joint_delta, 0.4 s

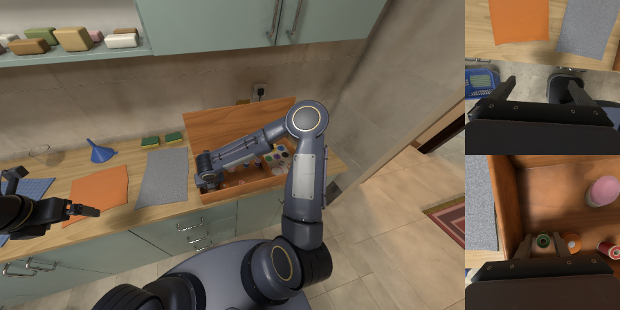R joints 3 46 43 114 -74 57 87, 424 -30 39, 26 0 -97, -1 -100 0, 43. L joints -29 -23 -33 115 -32 69 1, 315 362 221, 25 0 -97, 0 -100 0, 110. Torso joints 506. Base. Head -16 49. Camera 47 -21 657, 63 -19 -75, -28 -96 0

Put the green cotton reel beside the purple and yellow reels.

R503499499500500499497500 B500500500
